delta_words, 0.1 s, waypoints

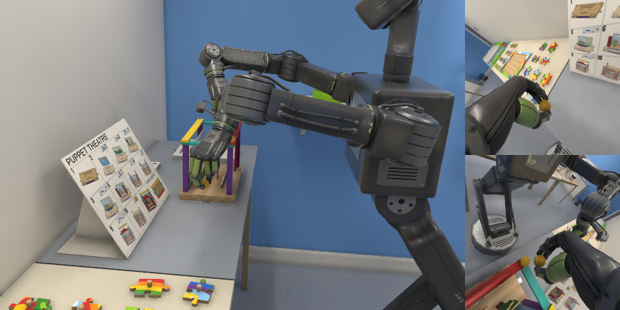R -13 333 1305, 0 100 0, 40 0 -92, 19, tips 14 30 124, 24 65 125, 6 64 125, -10 43 57, -22 41 51. L -63 420 1010, 0 100 1, 60 -1 80, 19, tips 16 -31 124, 24 -65 125, 6 -66 125, -10 -43 56, -22 -42 51. Base. Camera 1413, 1 32 95, 100 -2 0

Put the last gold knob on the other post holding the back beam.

R right 0 tipaway 0 close 16t501506499i499497500m500497499r500500500l500499501 L right 11 up 47 away 16 ccw 17 close 16t500492498i499504499m500505498r500500500l501501501 B500500500
